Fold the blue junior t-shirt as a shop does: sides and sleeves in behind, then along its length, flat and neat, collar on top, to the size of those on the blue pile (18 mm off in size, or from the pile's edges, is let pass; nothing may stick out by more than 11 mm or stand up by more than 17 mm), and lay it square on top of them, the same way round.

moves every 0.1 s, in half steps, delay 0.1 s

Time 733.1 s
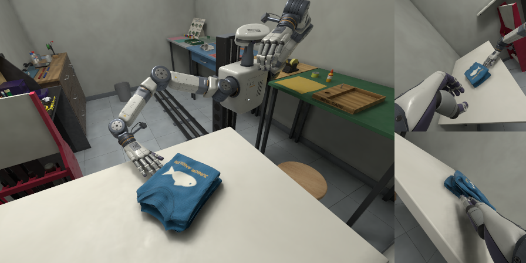C535 R440648384523593472570464439029t555604575i527644596m505652603r482645597l461621588e446582474 L554556421483597481568525569022t515472624i521434625m504435625r487433621l472432609e620541512

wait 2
R501500502
R493498508
R484498516m500501499
R477496517
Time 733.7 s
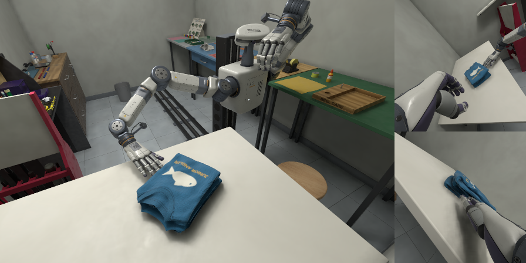C535 R440648384523593472570464439030t555604575i527644596m505653602r482645597l461621588e446582475 L554556421483597481568525569022t515472624i521434625m504435625r487433621l472432609e620541512

R479494516
R485488511
R491480505501500502500m500499500l500499501
R494470501l499502497
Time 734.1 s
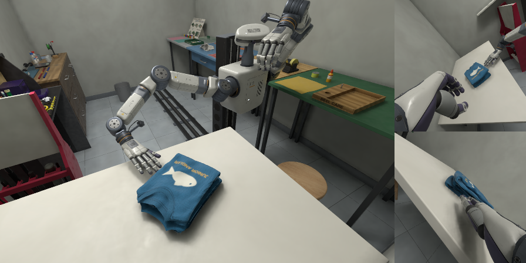C535 R436647387523593472570464439030t555604575i527644596m505654602r482645597l461621588e445582476 L554556421483597481568525569022t515472624i521434625m504435625r487433621l472432609e620541512

R496462500501502502500
R497458502503504501500
R498456501503506501500
R500460500501508502500
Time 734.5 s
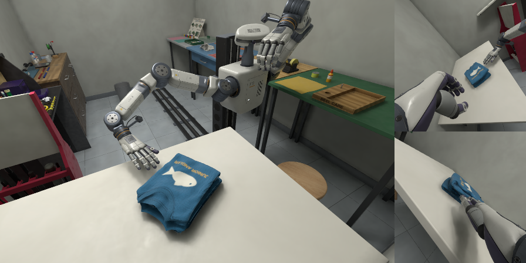C535 R435641388522594473570466437030t555604575i527644596m505653602r482645597l460620588e446578477 L554556421483597481568525569022t515472624i521434625m504435625r487433621l472432609e620541512

R504466495500510500500
R510470492499512498500
R515470489499516498500
R521470484497520499500
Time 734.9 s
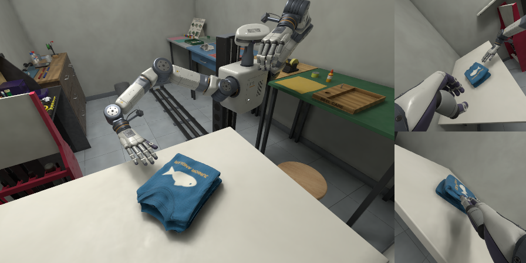C535 R436634387520594472566466433030t555604575i527644596m505653602r482645597l460621588e448573479 L554556421483597481568525569022t515472624i521434625m504435625r487433621l472432609e620541512

R526472481497524499500
R529476477497526499500
R531478474497528499500
R531482474497528499500
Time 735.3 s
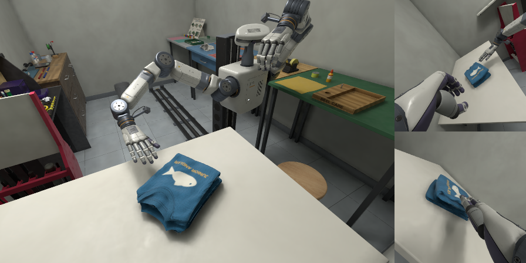C535 R440629383516593468555465425030t555604575i527644596m505653602r482645597l460621588e451567483 L554556421483597481568525569022t515472624i521434625m504435625r487433621l472432609e620541512

R531486474496528497500
R531492474496526497500
R528494473496524497500
R530496472495524498500
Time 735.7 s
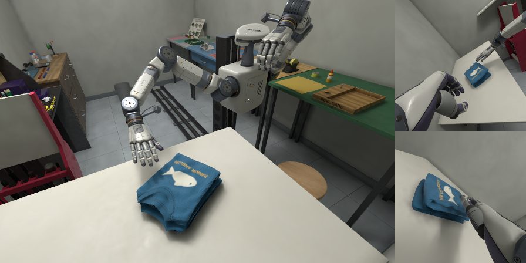C535 R446626377511593464539463416030t555604575i527644596m505653602r482645597l460621588e454561485 L554556421483597481568525569022t515472624i521434625m504435625r487433621l472432609e620541512

R532496471495524498500
R535496469494524497500
R534498467494524497500
R534498467492524498500
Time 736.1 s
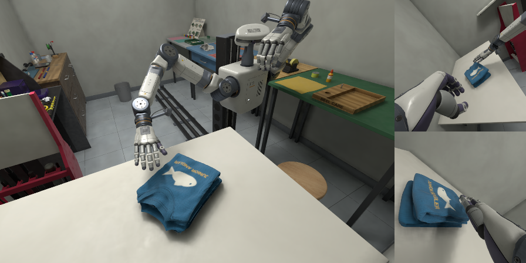C535 R451625372507591460527460412030t555604575i527644596m505653602r482645597l460621588e455560485 L554556421483597481568525569022t515472624i521434625m504435625r487433621l472432609e620541512

R533498465492524498500
R533498465494524497500
R534500463495524498500
R534500463496526497500
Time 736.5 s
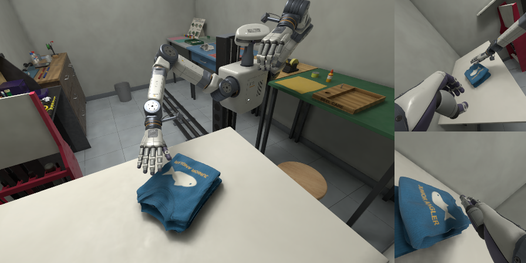C535 R457625366502589455512455411030t555604575i527644596m505653602r482645597l460621588e455560484 L554556421483597481568525569022t515472624i521434625m504435625r487433621l472432609e620541512

R531498462496526497500
R530496463498528497500
R527496462499528498500e522486453
R528496459502530499500
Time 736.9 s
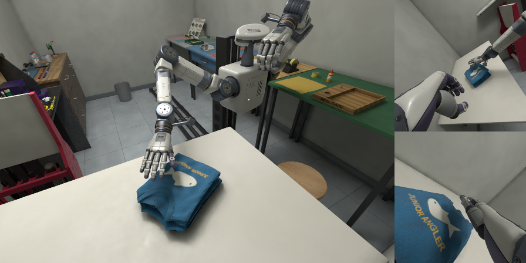C535 R463624359495589454496454412030t555604575i527644596m505653602r482645597l460621588e456561477 L554556421483597481568525569022t515472624i521434625m504435625r487433621l472432609e620541512

R528498455502532499500
R528496455501536497500
R526496456503536496500
R523496460505534497500
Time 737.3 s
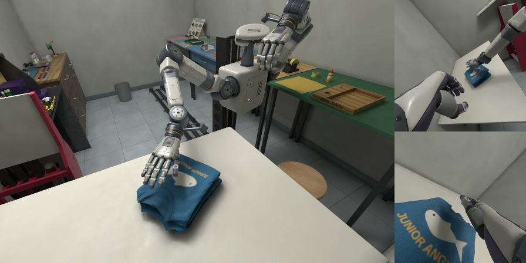C535 R468624351487589457477455414030t555604575i527644596m505653602r482645597l460621588e463557466 L555556421483597481568525569022t515472624i521434625m504435625r487433621l472432609e620541512

R522496462505530497500
R517496470505524497500e543490451
R512494477505518497500e537492463
R508488482511512496500e521498477
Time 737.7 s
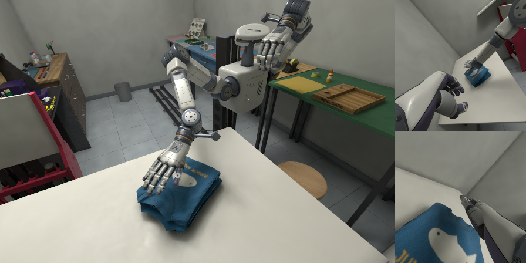C535 R471623344481591463458458419030t555604575i527644596m505653602r482645597l460621588e471555455 L555556421483597481567525569022t515472624i521434625m504435625r487433621l472432609e620541512

R506482485516510491500e503510485
R502478487523508487500e499510487
R499476489525506484500e502510483
R499474489530506481500
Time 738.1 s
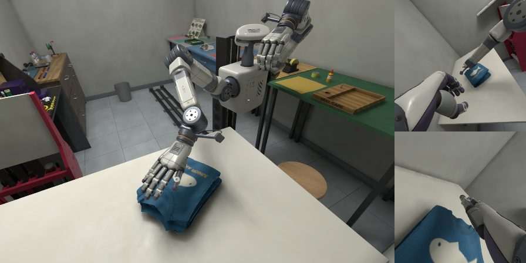C535 R473621341483595473450468419030t555604575i527644596m505653602r482645597l460621588e474555451 L554556421483597481568525569022t515472624i521434625m504435625r487433621l472432609e620541512

R499474489534504479500
R499480489534504479500l500502497
R499486489532502480500
R498496488530502481500
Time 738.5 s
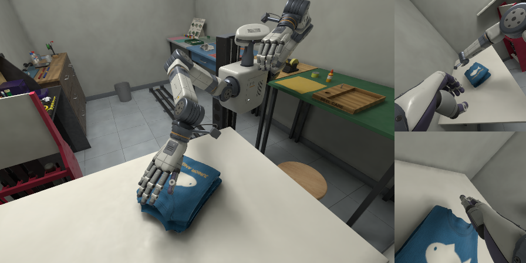C535 R473616340495600494445492417030t555604575i527644596m505653602r482645597l460621588e474560445 L554556421483597481567525569022t515472624i521434625m504435625r487433621l472432609e620541512

R496500489528502480500
R493506488528502480500
R494510490526502481500
R495512491523502485500
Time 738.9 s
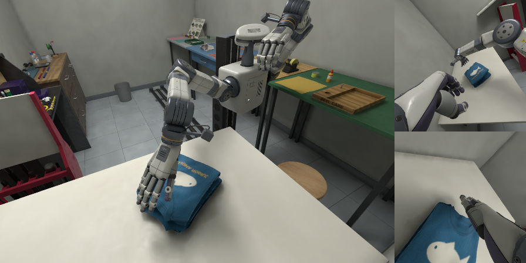C535 R473616339509599513444516418030t555604575i527644596m505653602r482645597l461620588e477567436 L554556421483597481567525569022t515472624i521434625m504435625r487433621l472432609e620541512

R496514493518502488500
R497516495515502489500
R498520497511502491500
R499524498510500494500
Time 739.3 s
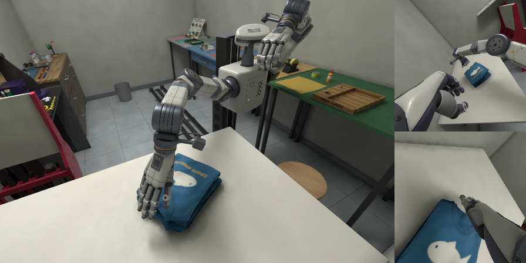C535 R472618338518595526446531422030t555604575i527644596m505653602r482645597l461620588e484573427 L554556421483597481568525569022t515472624i521434625m504435625r487433621l472432609e620541512

R497528499509500495500
R499532498507500496500
R499534498505500497500
R499534498503500498500
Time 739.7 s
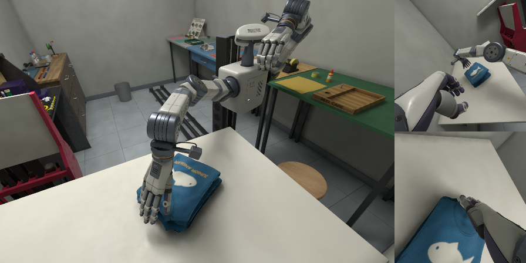C535 R472623338521592531447538424030t555604575i527644596m505653602r482645597l461620588e487578423 L554556421483597481568525569022t515472624i521434625m504435625r487433621l472432609e620541512

R500530500
R500520500
hold
hold
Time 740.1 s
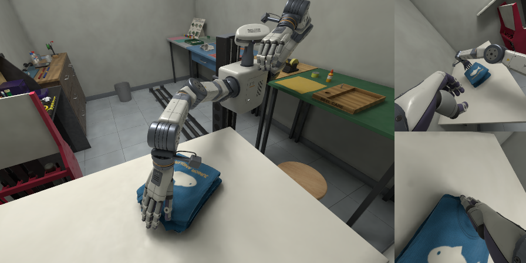C535 R472629338522592533447540425030t555604575i527644596m505653602r482645597l461620588e487581422 L554556421483597481568525569022t515472624i521434625m504435625r487433621l472432609e620541512

hold
R501500502
R503502505
R504502507
R507500508
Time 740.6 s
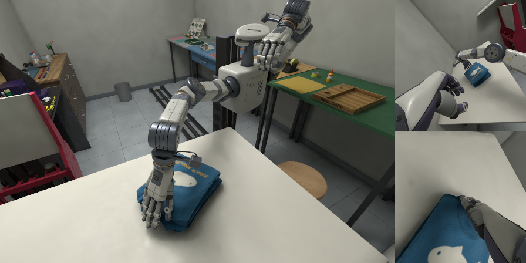C535 R472629338522592533447540425030t555604575i527645596m505653602r482645597l461620588e486580423 L554556421483597481568525569022t515472624i521434625m504435625r487433621l472432609e620541512

R507500508
R507500508i500499501
R505500509
R504500507i500498502
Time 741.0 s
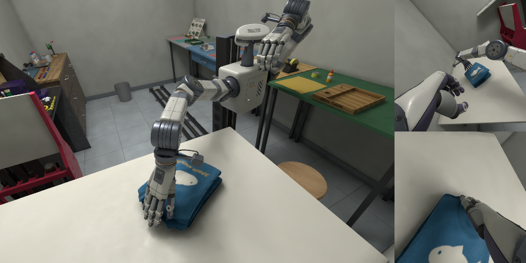C535 R473629340522592533447539425030t555604575i527644596m505653602r482645597l461620588e484578425 L554556421483597481568525569022t515472624i521434625m504435625r487433621l472432609e620541512

R503500505
hold
R502500503
hold
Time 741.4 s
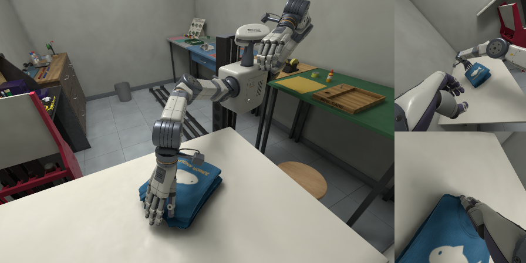C535 R474629340522592533447539425030t555604575i527644596m505653602r482645597l461620588e482577426 L554556421483597481568525569022t515472624i521434625m504435625r487433621l472432609e620541512

R501500502i500498502
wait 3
Ri500498502
hold
hold
Ri500498502
hold
hold
Ri500499502
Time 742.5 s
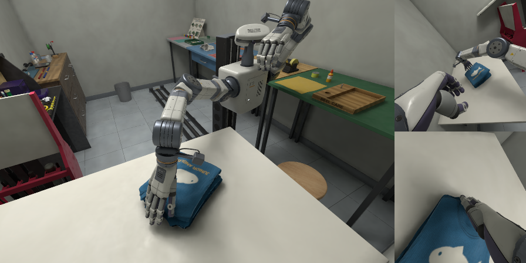C535 R474629341522592533447539425029t555604575i527642598m505653602r482645597l461620588e482577426 L554556421483597481568525569022t515472624i521434625m504435625r487433621l472432609e620541512

hold
R503500501502502499500i499500501
R506500499502506499500i499501499
R509502500500510500500
R510502501500510500500i500501499
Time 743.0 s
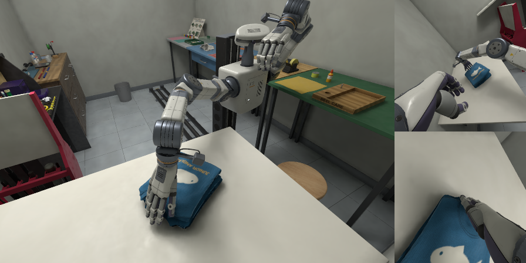C535 R475629341523592533446540426029t555604575i526643597m505653602r482645597l461620588e483577426 L554556421483597481568525569022t515472624i521434625m504435625r487433621l472432609e620541512

R509500504
R508500507502504499500
R507500508
R507500508r500499502e499488510
